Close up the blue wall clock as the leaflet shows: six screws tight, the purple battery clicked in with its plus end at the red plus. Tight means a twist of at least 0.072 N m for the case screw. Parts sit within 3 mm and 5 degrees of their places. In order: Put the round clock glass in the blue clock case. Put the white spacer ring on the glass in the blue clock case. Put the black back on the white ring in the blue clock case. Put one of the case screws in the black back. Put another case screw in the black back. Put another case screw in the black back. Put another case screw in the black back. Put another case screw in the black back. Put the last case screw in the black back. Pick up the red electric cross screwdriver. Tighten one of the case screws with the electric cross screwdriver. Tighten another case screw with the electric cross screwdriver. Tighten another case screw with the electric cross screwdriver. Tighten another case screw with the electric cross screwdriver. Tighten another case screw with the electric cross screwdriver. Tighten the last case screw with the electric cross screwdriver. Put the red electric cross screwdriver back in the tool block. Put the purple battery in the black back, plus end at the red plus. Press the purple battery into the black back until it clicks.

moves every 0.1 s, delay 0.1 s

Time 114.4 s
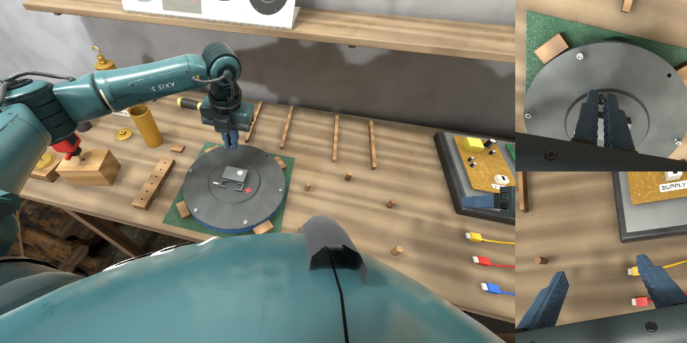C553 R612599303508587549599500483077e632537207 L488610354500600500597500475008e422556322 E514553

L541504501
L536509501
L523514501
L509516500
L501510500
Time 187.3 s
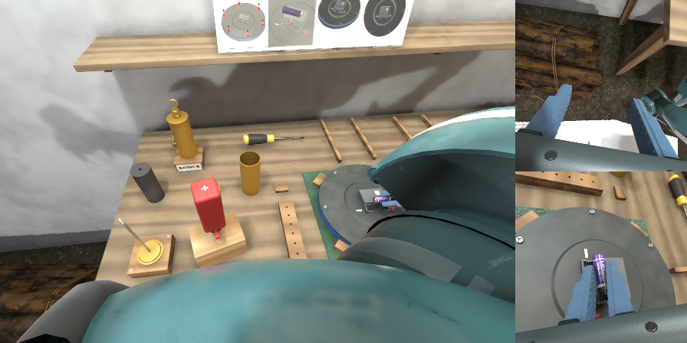C550 R571611323427563528490450586013e618519260 L369582221500587550600500499064e413538134 E465550

R498505499500501500500
R499504499
R498504499500501500500
R498505500
R499505500
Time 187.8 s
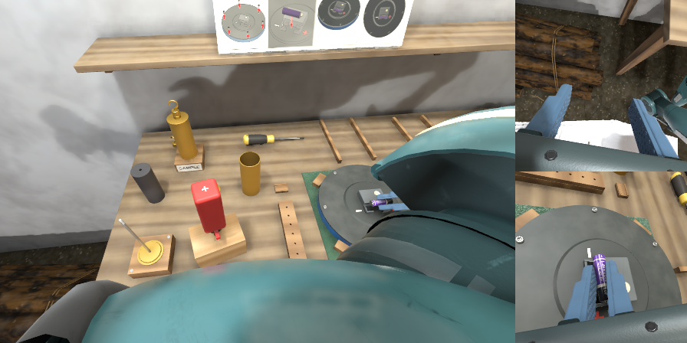C550 R569614322428563529492450586013e619522259 L369582221500587550600500499064e413538134 E465550

R500505500
R500505500
R500505500
R500504500
R500505500
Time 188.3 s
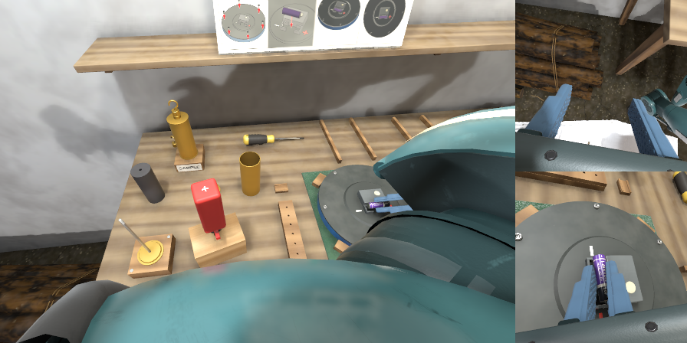C550 R569617322428562529492450586013e620524260 L369582221500587550600500499064e413538134 E465550

R500505500
R500500500
hold
hold
hold
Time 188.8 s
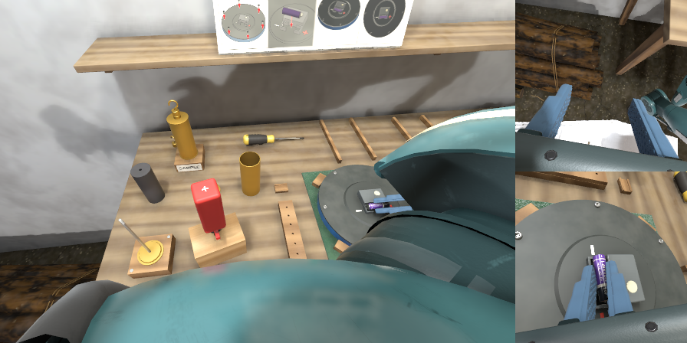C550 R569617322428563529492450586013e620524260 L369582221500587550600500499064e413538134 E465550

hold
hold
R500499500
R500499500500500500515
R500499500500500500506
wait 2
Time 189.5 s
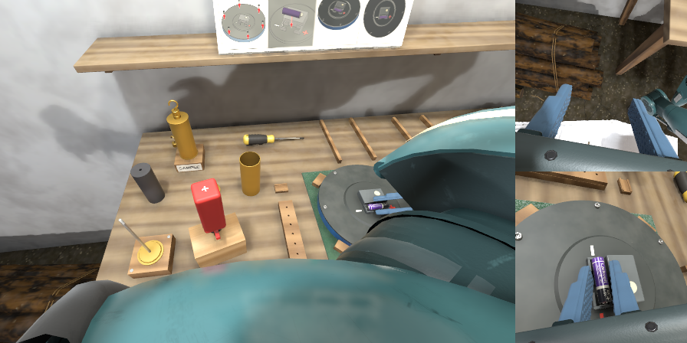C550 R569617322428563529492450586019e619524260 L369582221500587550600500499064e413538134 E465550

R501499499
R506495498
R511492496
R509493496496500500500
R504495498492500499494
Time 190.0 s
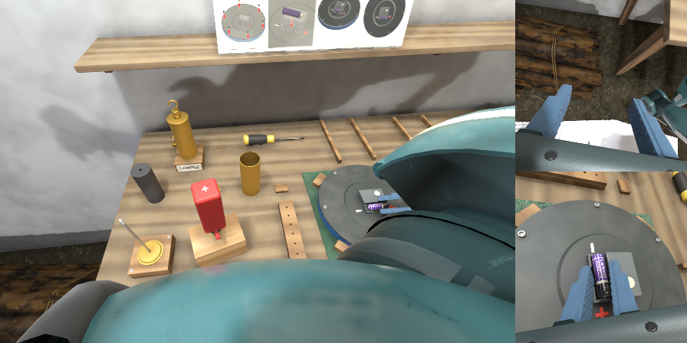C550 R572615321428563529492451587019e619521258 L369582221500587550600500499064e413538134 E465550

R499498500487500499500
R496500501484500499495
R495501502483499498500
R495500501482499498500
R495500501483500498500
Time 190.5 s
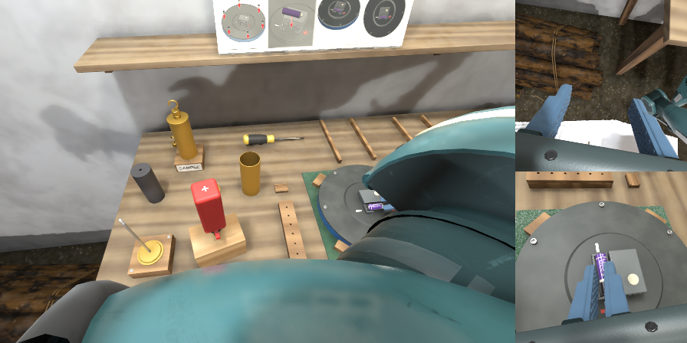C550 R571614321429570510490476597008e617514274 L369582221500587550600500499064e413538134 E465550

R495500501484500498500
R496500501487500499500
R497500500491500499503
R499500500496500500503
R499500500499500500503
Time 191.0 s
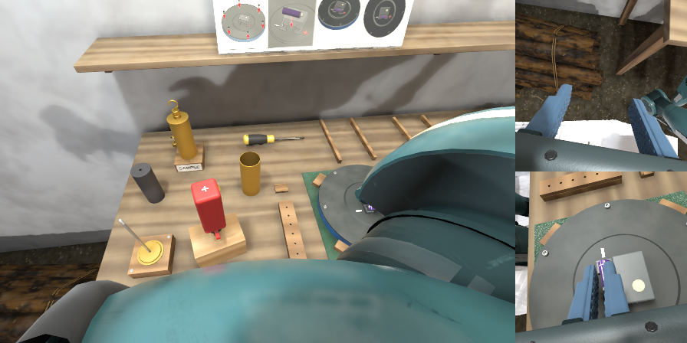C550 R569614321431572493490500599011e615512283 L369582221500587550600500499064e413538134 E465550

R500500500500500500495
hold
hold
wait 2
R500501500
R500503500
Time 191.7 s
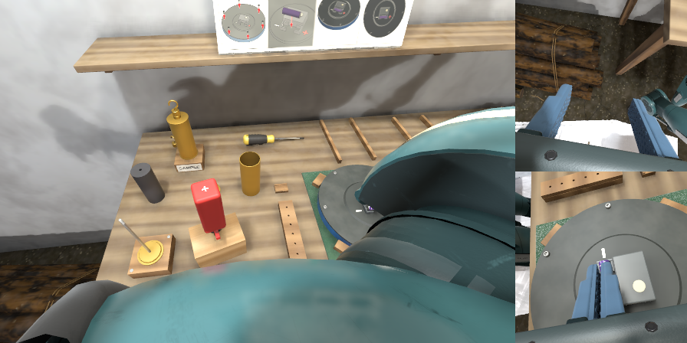C550 R569614321431572493490500599003e615512283 L369582221500587550600500499064e413538134 E465550

R500505500
R500506500
R500506500
R500506501
R501507500
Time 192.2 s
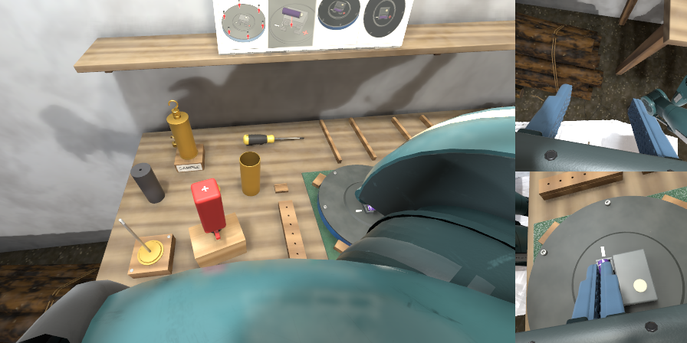C550 R569616322431572493490500599003e615514285 L369582221500587550600500499064e414538134 E465550

R501508500
R501509500
R501510500
R501501501500500500500
hold
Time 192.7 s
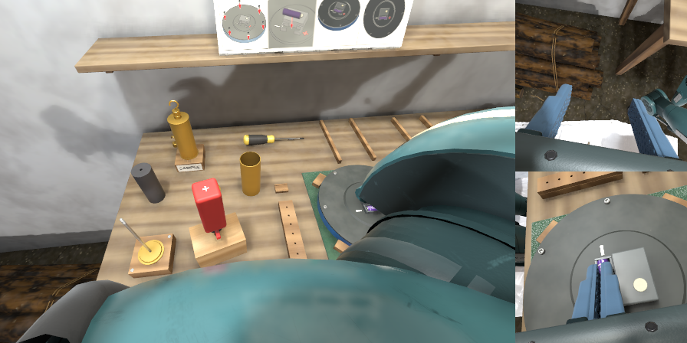C550 R570617322430571493490499599003e616515285 L369583222500587550600500499064e414538134 E465550

hold
hold
hold
hold
R500500499500500499500
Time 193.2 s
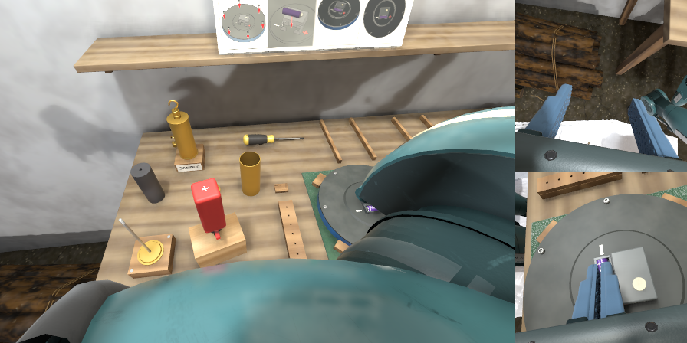C550 R570617322430571493490499599003e616515285 L369582221500587550600500499064e414538134 E465550

R499492499
R500482500500499499504
R502473500
R504469499500500499512
R512469500500500497500
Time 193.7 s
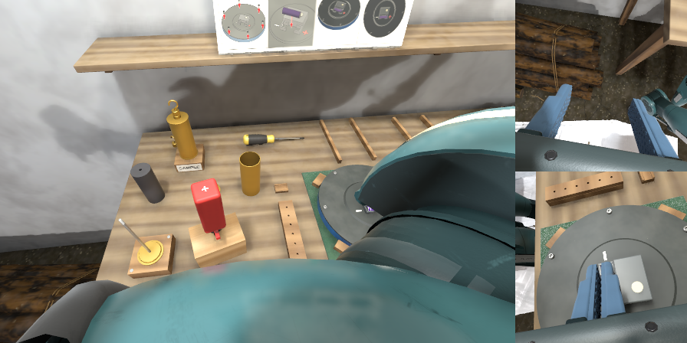C550 R570606321431572493489499599012e614507279 L369582221500587550600500499064e413538134 E465550

R522471500500500496519
R532474501500500494500
R538476500501500493524
R540478500501500492500
R540478500501500492523
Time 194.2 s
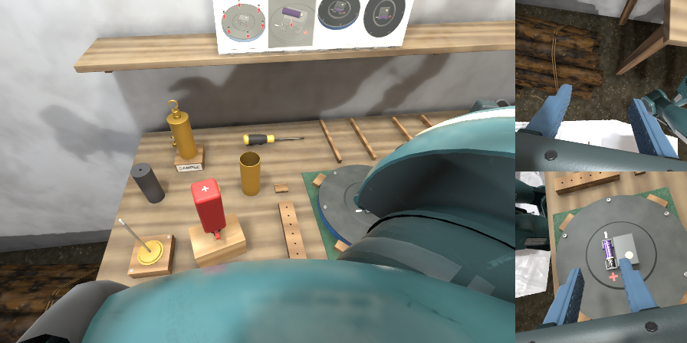C550 R588592321440580494490499599048e609497271 L369582221500587550600500499064e413538134 E465550

R539479501500500492500
R535481500500500493513
R528485500501500495500e495492499
R519490500501500497500e496494500
R510495500500500498500e498498501
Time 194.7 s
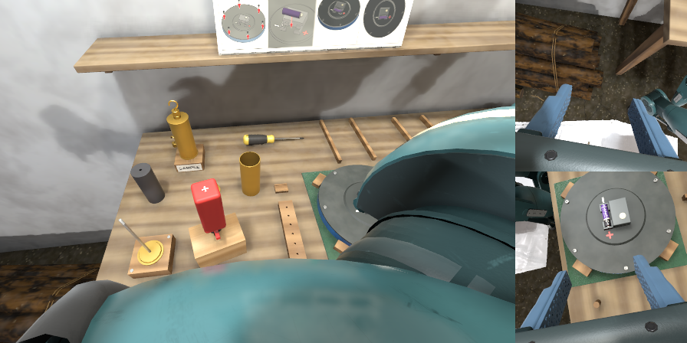C550 R604583321450586495490500599070e606492268 L369582221500587550600500499064e413538134 E465550

hold
hold
hold
hold
hold
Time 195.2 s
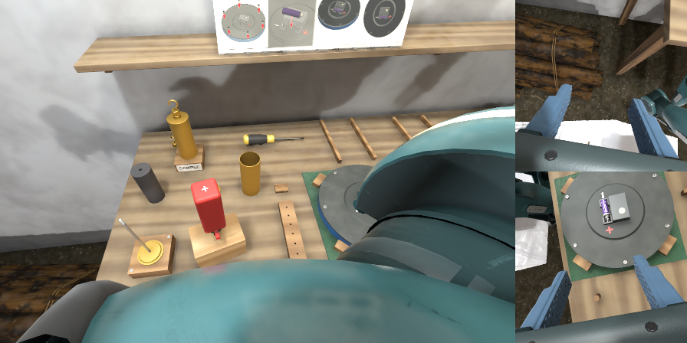C550 R605583321450587495490500599070e606492268 L369582221500587550600500499064e413538134 E465550

hold
hold
hold
hold
hold
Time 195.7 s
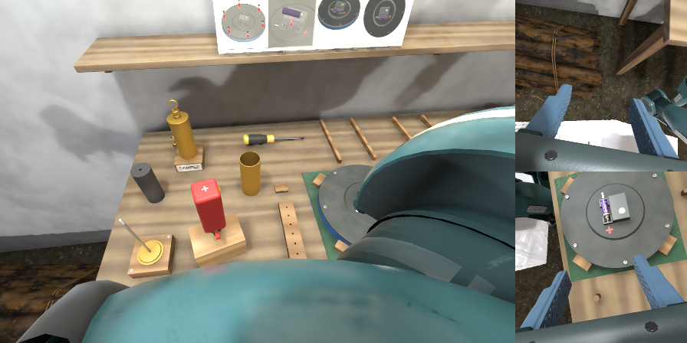C550 R605583321450587495490500599070e606492268 L369582221500587550600500499064e413538134 E465550

done
